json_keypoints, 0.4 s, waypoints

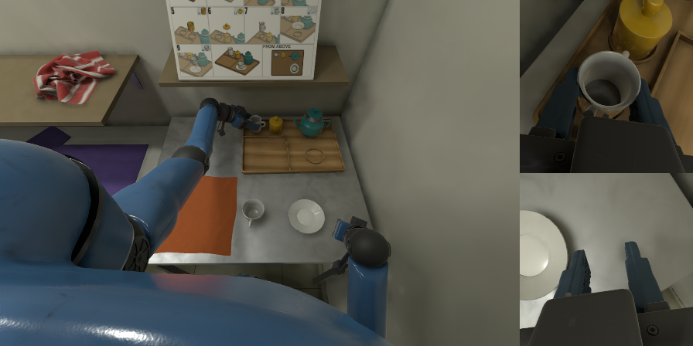R 381 -161 95, 50 -4 -87, -8 -100 0, 36. L 760 278 52, 51 -60 -61, -75 -66 1, 50. Base. Head 19 57. Camera 96 23 738, 51 18 -84, 32 -95 0
{"right": {"points": [321.2, -155.8, 198.7, 383.4, -132.5, 94.9, 378.7, -188.7, 94.8]}, "left": {"points": [698.0, 349.6, 125.3, 733.5, 254.7, 52.2, 786.1, 300.4, 51.6]}, "base": [0.0, 0.0, 0.000], "head": [0.331, 1.000]}

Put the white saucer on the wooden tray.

{"right": {"points": [320.1, -156.6, 198.3, 382.8, -132.5, 95.0, 379.0, -188.7, 94.9]}, "left": {"points": [697.3, 349.9, 124.5, 725.7, 248.0, 52.2, 793.3, 307.0, 51.4]}, "base": [0.0, -0.2, 0.000], "head": [0.329, 1.000]}
